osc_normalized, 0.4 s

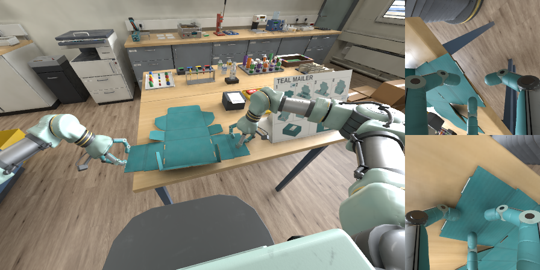R 499 -269 9, 1 23 -97, 2 97 23, 45, tips 0 -30 132, 26 15 132, -27 15 132. L 504 257 9, -1 -47 -88, 1 88 -47, 46, tips 0 31 133, 26 -16 133, -27 -16 133. Base. Head -11 46. Camera 104 -15 511, 68 -14 -72, -19 -98 0

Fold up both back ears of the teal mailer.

[0.339, 0.161, 0.213, 0.292, -0.011, -0.027, 0.34, 0.000, 0.006, -0.006, 0.000, 0.000, 0.000, 0.000, 0.000, 0.000, 0.245, -0.299, 0.170, 0.028, -0.005, -0.014, 0.35, 0.000, 0.000, 0.000, 0.000, 0.000, 0.000, 0.000, 0.000, 0.000, 0.000, 0.000, 0.000, 0.000, 0.000]
